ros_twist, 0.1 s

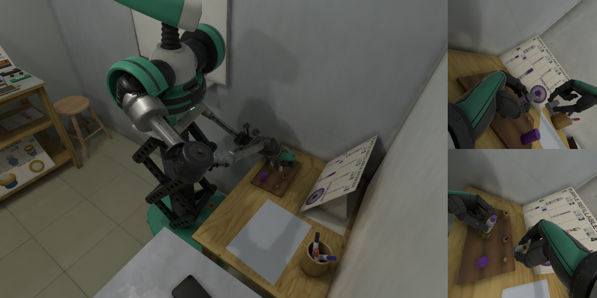R 468 85 127, 4 4 -100, 60 79 6, 7, tips 15 29 124, 16 57 125, 6 45 64, -10 41 57, -21 41 52. L 412 172 82, 66 -76 0, -76 -66 1, 15, tips 15 -28 124, 24 -58 125, 6 -59 125, -10 -43 56, -22 -42 51. Base. Camera 588 -732 916, -33 68 -66, 89 45 1

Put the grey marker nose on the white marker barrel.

right_twist: {linear: {x: -0.093, y: 0.140, z: 0.123}, angular: {x: 0.06, y: -0.03, z: 0.00}}
right_gripper: {position: 0.000}
right_thumb: {thumb_x: 0.005, thumb_y: 0.016, thumb_z: -0.005}
right_index: {index_x: 0.005, index_y: -0.015, index_z: -0.005}
right_middle: {middle_x: 0.000, middle_y: 0.000, middle_z: 0.000}
right_ring: {ring_x: 0.000, ring_y: 0.000, ring_z: 0.000}
right_little: {little_x: 0.000, little_y: 0.000, little_z: 0.000}
left_twist: {linear: {x: 0.000, y: 0.000, z: 0.000}, angular: {x: 0.00, y: 0.00, z: 0.00}}
left_gripper: {position: 0.001}
left_thumb: {thumb_x: 0.000, thumb_y: 0.000, thumb_z: 0.000}
left_index: {index_x: 0.000, index_y: 0.000, index_z: 0.000}
left_middle: {middle_x: 0.000, middle_y: 0.000, middle_z: 0.000}
left_ring: {ring_x: 0.000, ring_y: 0.000, ring_z: 0.000}
left_little: {little_x: 0.000, little_y: 0.000, little_z: 0.000}
cmd_vel: {linear: {x: 0.000, y: 0.000}, angular: {z: 0.00}}
